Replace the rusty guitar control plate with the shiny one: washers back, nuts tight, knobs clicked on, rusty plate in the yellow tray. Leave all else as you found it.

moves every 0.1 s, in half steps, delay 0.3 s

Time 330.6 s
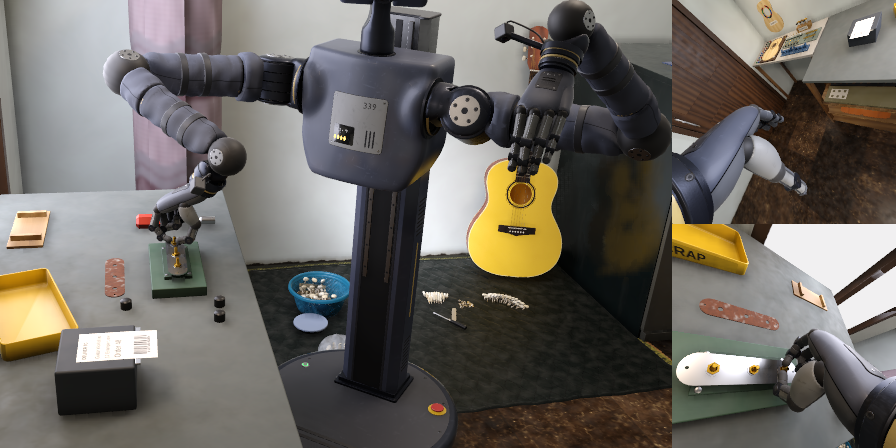C523 R429674616500600500401500515003t519534606i518558608m507545563r490543556l478542551e398599661 L580597555500600500545500589096t515512623i521394624m504394625r487393622l472396602e646600605

R499498498500392500500t499500500m500498507r500500504l501498505e479504629
R500498500499398498500t499500500m500498508r500499504l500499504
R500498500499404498500m500500506r500497505l500499503e499506604
R499500498499414498500m500501504r500497504l501498503
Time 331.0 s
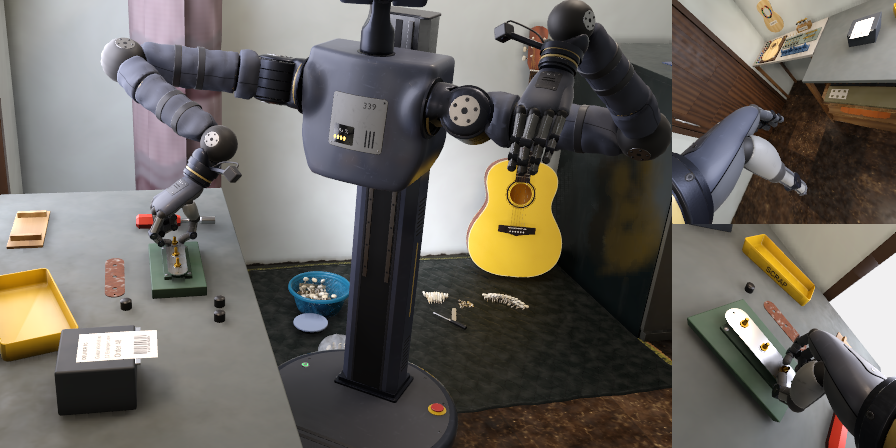C523 R429674616500600501428501430006t519532607i518561608m507544565r490543557l478541551e391598688 L580597556500600500545500589096t515512623i521394624m504394625r487393622l472396602e646600605

R499500498499426498500m499501503r500499504l501498503
R499500498499434498500r500501503e504490526
R499498498499438498500r500500502l500500502
R499498498497442499500r500500502
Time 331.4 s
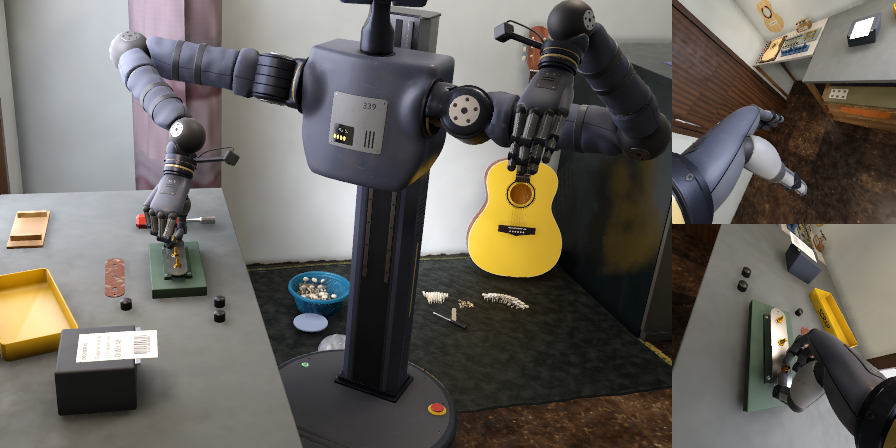C523 R429674616500600501484501401006t518532607i518562608m507543572r490540562l478539556e391599703 L580597556500600500545500589096t515512623i521394624m504394625r487393622l472396602e646600605

R499500498498444501500e498504497
R499500498500444500500l500501501e496520490
R500502500502440499500e495526484
R501500502500432500500
